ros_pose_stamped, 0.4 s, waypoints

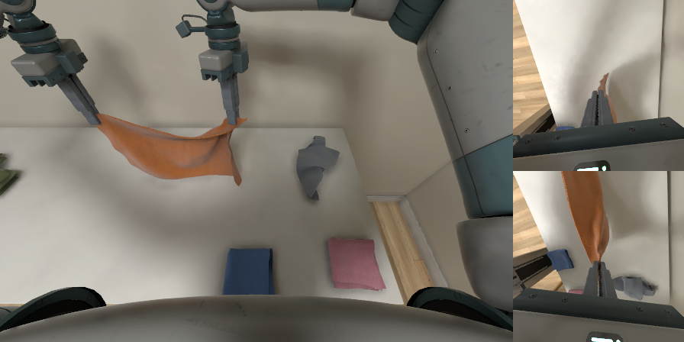R 545 63 1132, -19 -3 -98, 90 -39 -16, 5. L 544 428 1131, -11 -1 -99, 99 0 -11, 3. Base. Head 0 55. Camera 128 3 1489, 57 0 -82, 0 -100 0
right_pose: {position: {x: 0.5446, y: 0.0633, z: 1.1317}, orientation: {x: -0.831, y: -0.549, z: 0.087, w: 0.039}}
right_gripper: {position: 0.0045}
left_pose: {position: {x: 0.5437, y: 0.4281, z: 1.1310}, orientation: {x: -0.706, y: -0.706, z: 0.039, w: 0.036}}
left_gripper: {position: 0.0027}
base: {forward: 0.0000, left: 0.0000, turn_left: 0.000}
head: {pan: 0.000, tilt: 0.960}

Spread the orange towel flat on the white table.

right_pose: {position: {x: 0.6089, y: 0.0855, z: 1.1525}, orientation: {x: -0.878, y: -0.459, z: 0.123, w: 0.055}}
right_gripper: {position: 0.0000}
left_pose: {position: {x: 0.6075, y: 0.4511, z: 1.1527}, orientation: {x: -0.705, y: -0.706, z: 0.054, w: 0.051}}
left_gripper: {position: 0.0000}
base: {forward: 0.0001, left: 0.0000, turn_left: 0.000}
head: {pan: 0.000, tilt: 0.959}
